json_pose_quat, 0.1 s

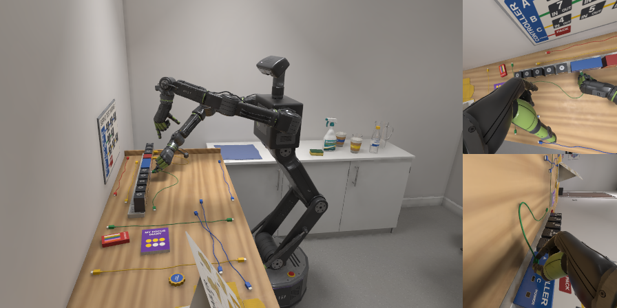R 670 -84 52, 76 7 -64, -6 100 4, 2, tips 14 34 124, 16 58 125, 6 45 62, -10 43 56, -22 42 51. L 604 64 325, -44 -19 -87, -80 -35 48, 71, tips 15 12 123, 15 -105 124, 6 -44 75, -10 -40 67, -21 -39 60. Base. Camera 709 1628 781, -25 -90 -35, -97 25 3
{"right": {"position": [0.670, -0.084, 0.052], "rotation": [0.422, -0.019, 0.906, 0.032], "gripper": 0.002, "thumb": [0.014, 0.034, 0.124], "index": [0.016, 0.058, 0.125], "middle": [0.006, 0.045, 0.062], "ring": [-0.010, 0.043, 0.056], "little": [-0.022, 0.042, 0.051]}, "left": {"position": [0.604, 0.064, 0.325], "rotation": [0.210, 0.809, -0.532, -0.137], "gripper": 0.071, "thumb": [0.015, 0.012, 0.123], "index": [0.015, -0.105, 0.124], "middle": [0.006, -0.044, 0.075], "ring": [-0.010, -0.040, 0.067], "little": [-0.021, -0.039, 0.060]}, "base": [0.000, 0.000, 0.000]}

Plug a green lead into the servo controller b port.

{"right": {"position": [0.677, -0.086, 0.052], "rotation": [0.425, -0.020, 0.905, 0.029], "gripper": 0.000, "thumb": [0.015, 0.050, 0.119], "index": [0.019, 0.042, 0.119], "ring": [-0.010, 0.042, 0.056], "little": [-0.021, 0.041, 0.051]}, "left": {"thumb": [0.015, 0.012, 0.122], "index": [0.015, -0.106, 0.123], "ring": [-0.010, -0.040, 0.066]}}
